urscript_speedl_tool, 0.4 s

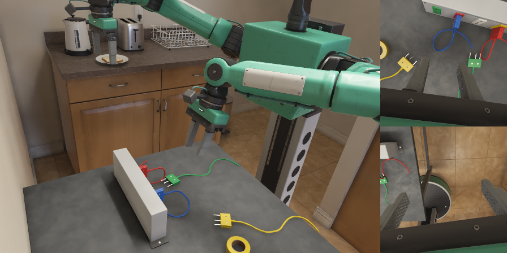R -261 283 930, 0 100 0, -62 0 78, 110. L 46 421 626, -24 96 -16, -56 0 83, 42. Camera 638, 4 50 87, 100 -8 0

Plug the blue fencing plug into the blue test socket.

speedl(in_tool([0.000, 0.000, 0.000, 0.00, 0.00, 0.00]), a=5) # right
rq_move(0) # right
speedl(in_tool([0.026, 0.058, 0.221, -0.05, 0.44, 0.12]), a=5) # left
rq_move(157) # left
